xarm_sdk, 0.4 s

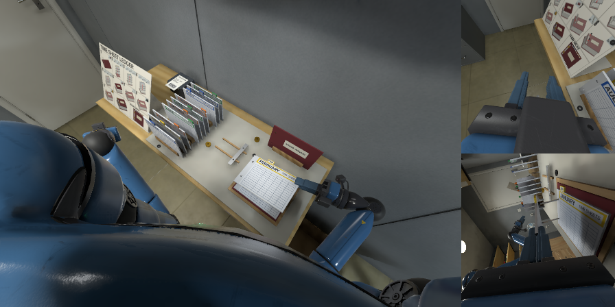R 386 -154 137, 20 96 -18, -6 -17 -98, 4. L 350 601 204, 47 67 -58, 70 -68 -21, 36. Base. Head 17 60. Camera 95 19 741, 48 14 -86, 29 -96 0
right.set_servo_cartesian([386.2, -154.1, 137.2, -100.1, 1.7, -12.0])
right.set_gripper_position(37)
left.set_servo_cartesian([349.6, 600.8, 203.6, -159.8, -52.1, 29.8])
left.set_gripper_position(328)
base.move(0.0, 0.0, 0.0)
head.move(16.6, 59.7)

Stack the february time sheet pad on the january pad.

right.set_servo_cartesian([385.4, -154.4, 125.2, -99.7, 1.6, -12.0])
right.set_gripper_position(4)
left.set_servo_cartesian([349.6, 600.9, 203.6, -159.8, -52.1, 29.8])
base.move(0.1, -0.2, 0.0)
